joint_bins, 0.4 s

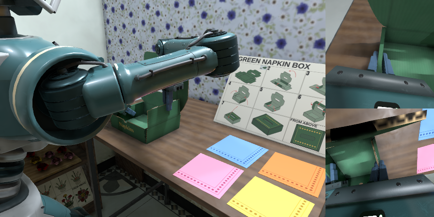R joints 102 28 -99 97 100 -86 69, 456 -90 115, 0 -2 -100, -2 -100 2, 2. L joints 79 40 -105 129 20 -88 93, 457 130 33, 76 6 -64, -4 -99 -14, 14. Torso joints 330. Base. Camera -129 -625 421, 67 64 -37, 69 -73 -1

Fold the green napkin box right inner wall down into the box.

128 125 129 126 129 127 129 35 128 128 128 129 128 128 128 25 128 128 128 128
